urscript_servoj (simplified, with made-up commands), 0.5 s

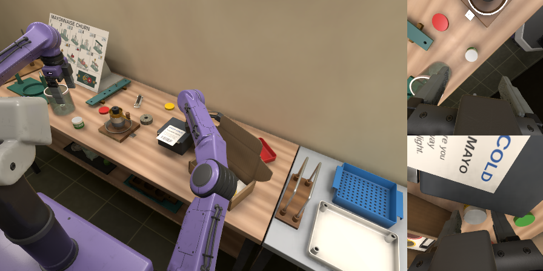R joints 117 -5 58 47 -27 -109 -42, 622 -34 40, 13 -22 -97, 87 49 0, 55. L joints 159 59 37 77 -11 -138 -2, 465 478 182, 0 0 -100, -87 -49 0, 94. Torso joints 574. Base. Camera 3 -306 721, 67 29 -69, 46 -89 6
right: servoj([2.0367, -0.0833, 1.0069, 0.8203, -0.4725, -1.8992, -0.7252])
right: rq_move(106)
left: servoj([2.7782, 1.0332, 0.6521, 1.3377, -0.1920, -2.4154, -0.0275])
left: rq_move(0)
set_torso([0.574])
set_base([0.000, 0.000, 0.0000])

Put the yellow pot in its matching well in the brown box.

right: rq_move(152)
left: servoj([2.7777, 1.0332, 0.6522, 1.3368, -0.1914, -2.4154, -0.0281])
